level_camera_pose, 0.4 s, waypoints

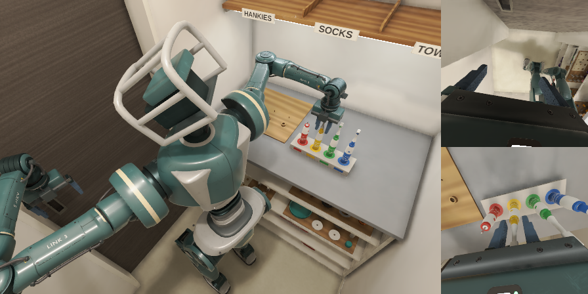R 371 779 730, 1 100 0, 76 -1 -65, 32. L -592 693 382, 0 100 0, 72 0 70, 110. Base. Camera 943, -7 76 64, 100 9 0
R593695433501600500576499435032 L352673346500600500572500570110 B500500500

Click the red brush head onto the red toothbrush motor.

R590690430501600500576500435032
